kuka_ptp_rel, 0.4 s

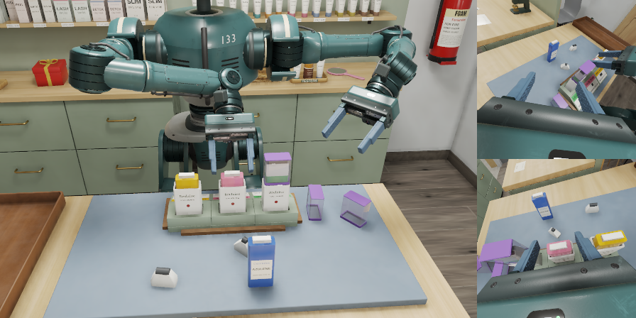R joints 101 3 -102 117 -132 97 115, 425 55 171, 78 2 -62, 2 -100 0, 70. L joints 87 95 -82 120 -54 44 -39, 433 293 237, 53 -66 -53, -78 -62 0, 80. Torso joints 386. Base. Camera 1153 27 640, -85 5 -52, 6 100 0

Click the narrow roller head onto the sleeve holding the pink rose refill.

R: PTP_REL {A1 1.02, A2 6.82, A3 6.46, A4 -7.71, A5 11.28, A6 -13.11, A7 -22.89}
L: PTP_REL {A1 -0.01, A2 0.09, A3 -0.01, A4 0.01, A5 0.10, A6 0.02, A7 -0.12}
